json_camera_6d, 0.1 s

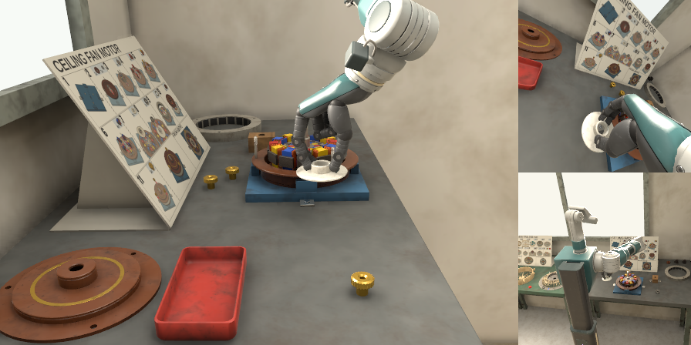R 97 -17 732, 4 94 33, -84 -15 53, 25, tips 15 28 124, 24 67 126, 7 67 125, -9 40 59, -21 39 54. Base. Camera 332, -4 -94 -34
{"arm": {"position": [0.097, -0.017, 0.732], "rotation": [-0.547, 0.301, -0.781, -0.836, -0.150, 0.528], "gripper": 0.025, "thumb": [0.015, 0.028, 0.124], "index": [0.024, 0.067, 0.126], "middle": [0.007, 0.067, 0.125], "ring": [-0.009, 0.040, 0.059], "little": [-0.021, 0.039, 0.054]}, "base": [0.000, 0.000, 0.000]}

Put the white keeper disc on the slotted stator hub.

{"arm": {"position": [0.091, -0.062, 0.773], "rotation": [-0.548, 0.306, -0.779, -0.835, -0.152, 0.528], "gripper": 0.010, "thumb": [0.016, 0.044, 0.119], "index": [0.022, 0.058, 0.123], "middle": [0.006, 0.060, 0.123], "ring": [-0.010, 0.040, 0.058], "little": [-0.021, 0.040, 0.053]}, "base": [0.000, 0.000, 0.000]}
